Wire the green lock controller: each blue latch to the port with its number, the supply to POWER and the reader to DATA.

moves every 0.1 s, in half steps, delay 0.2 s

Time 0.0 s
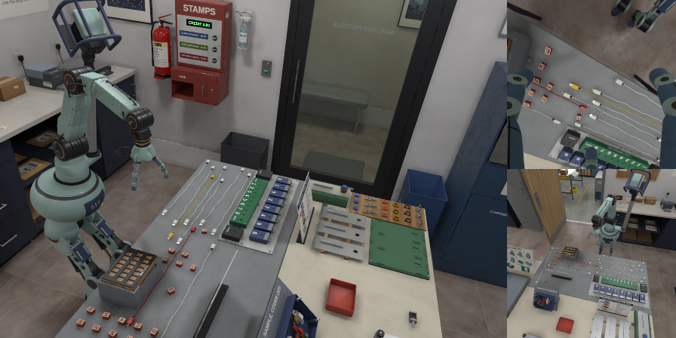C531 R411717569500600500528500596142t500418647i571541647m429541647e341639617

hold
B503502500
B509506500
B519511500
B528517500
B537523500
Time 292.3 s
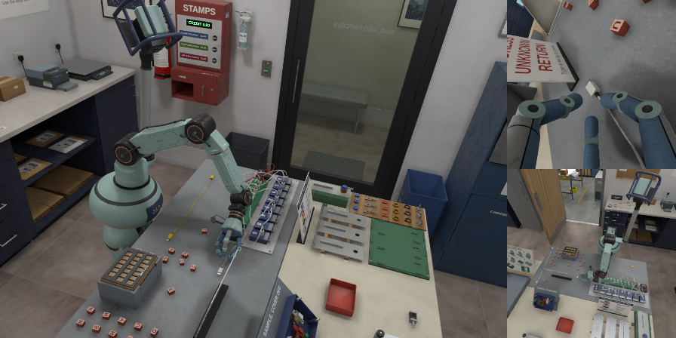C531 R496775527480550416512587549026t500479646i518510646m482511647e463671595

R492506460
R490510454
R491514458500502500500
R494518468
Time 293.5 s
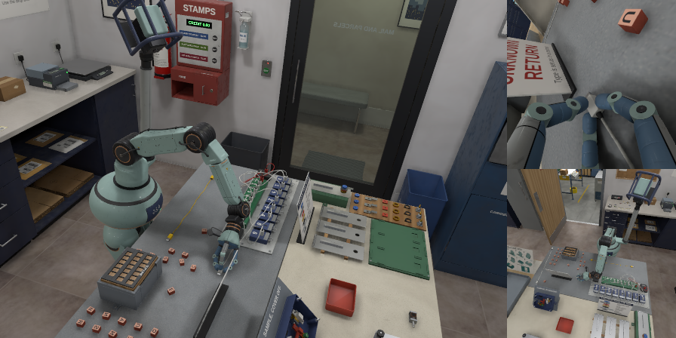C531 R494781516479550416512587549014t500487646i515505646m485506646e464678587

R500504500t500518489i474489484m527488483
R499494498t500519488i471488480m529487479
R499480498t500513491
R500468500t500511492
R500460500t500511493m529489479
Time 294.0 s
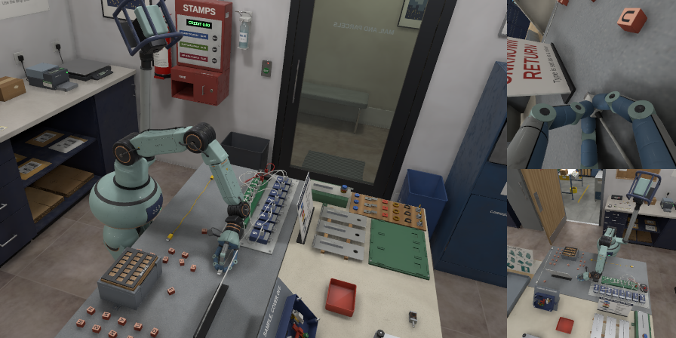C531 R494781515479550416512586549005t500495642i513502644m487503645e463676587

R500458500
R500462500
R500476500i471490480
hold
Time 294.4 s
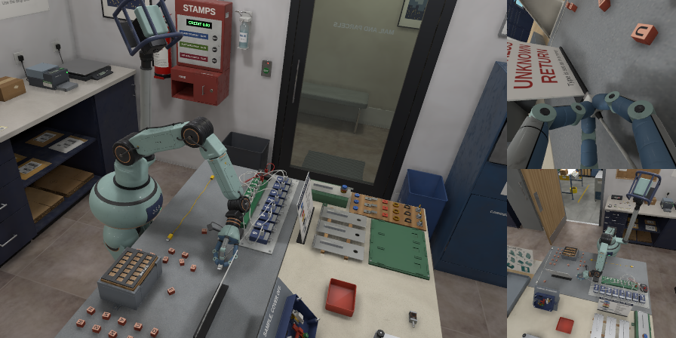C531 R494772516479550416512586549005t500495641i513502644m488503645e460670589

hold
hold
R501486502
R503468503503500500500
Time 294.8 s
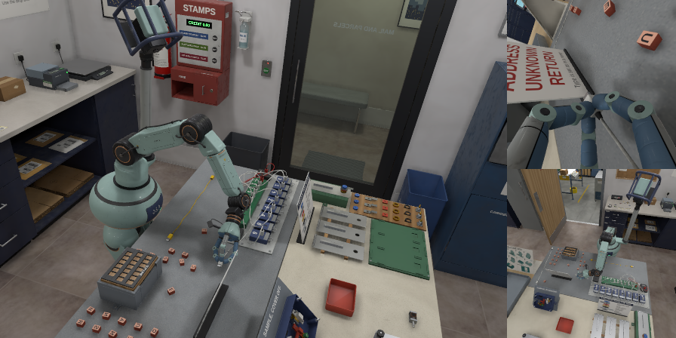C531 R494771516479550416512586549005t500495641i513502644m488503645e460669589

R504444515510500497500
R506428532521500493500t500510494i471491480m530490479
R511424554529500491500
R518430571536502491500
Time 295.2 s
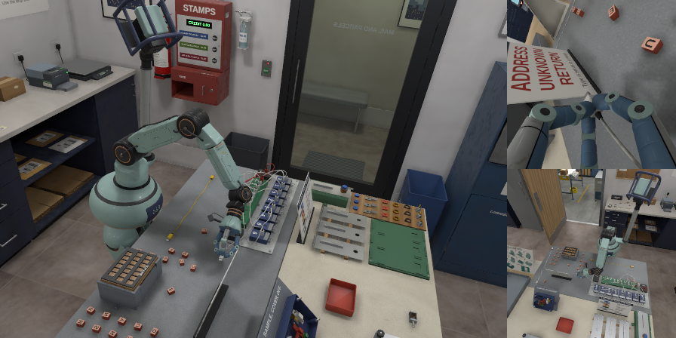C531 R495760519481557420514582555005t500495641i513502644m488503645e454659592

R522450583544502490500i470491479
R524468592547502487500m530490478
R524486597549502488500
R525494599554500487500
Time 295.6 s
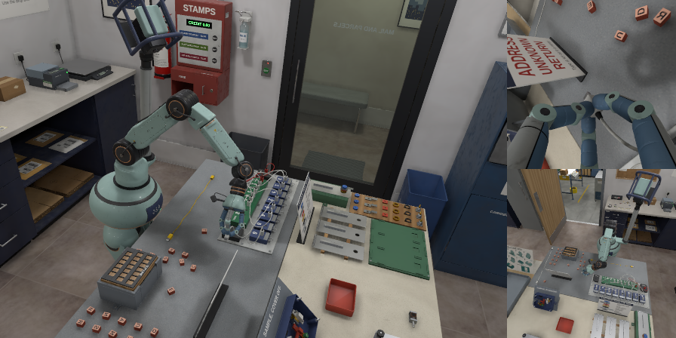C531 R499749537486579441521561577005t500495642i513502644m488503645e444646598

R525498599555500485500
R525500599555502485500i470492479
R526500598555502485500t500509495m531490478
R525500599555502485500
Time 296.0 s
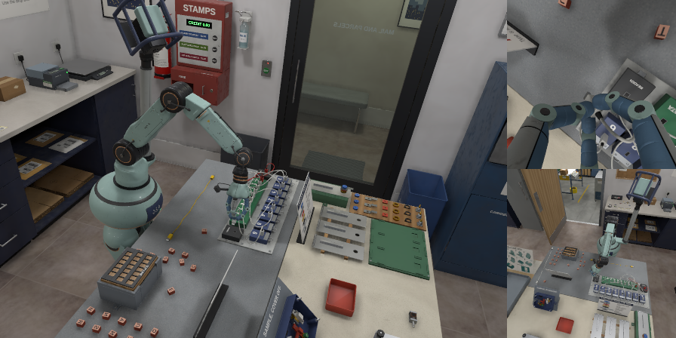C531 R505749560495597475526525593005t500495642i513502644m488503645e439642600

R524502597554502487500
R525504599551500486500i469492479
R525506599548500486500m531491478
R524512597545502489500
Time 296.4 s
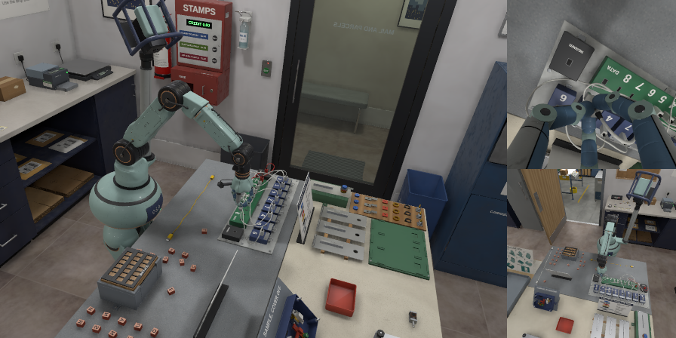C531 R510748579505600509527490596005t500495642i513503644m488503645e438641600

R521534584539502491500
R516558567532500492500m531490477
R508568538522500495500t500508495
R502566514513500497500i469492478
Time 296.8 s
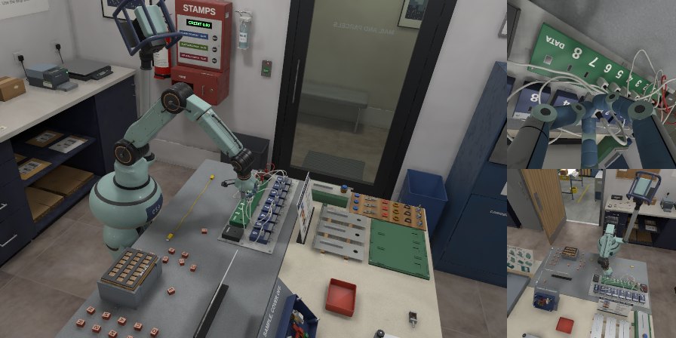C531 R516755601514591539525459587004t500495642i513503644m488503645e442645599

R498550501t500513492i472489481m528488480
R499532498
R498516501
R498506501m529488480
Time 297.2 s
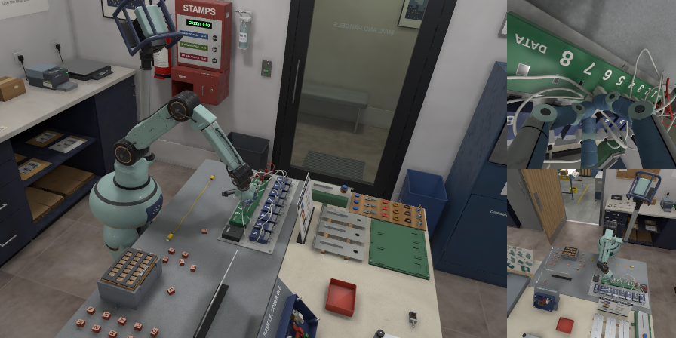C531 R516765603515588544525453585004t500496642i513503644m488503645e448650597

hold
hold
R493500501500502500500
R483500501499502498500
